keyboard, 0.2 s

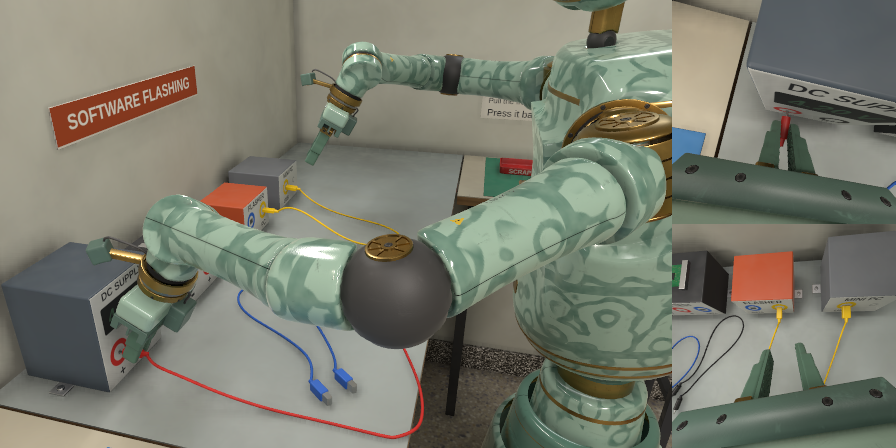R -49 341 1091, -48 88 2, 5 1 100, 30. L -267 453 589, -44 89 12, 27 1 96, 11. Base. Camera 511, 0 42 91, 100 0 0

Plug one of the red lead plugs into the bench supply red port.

L> a5 f1 w2 x11
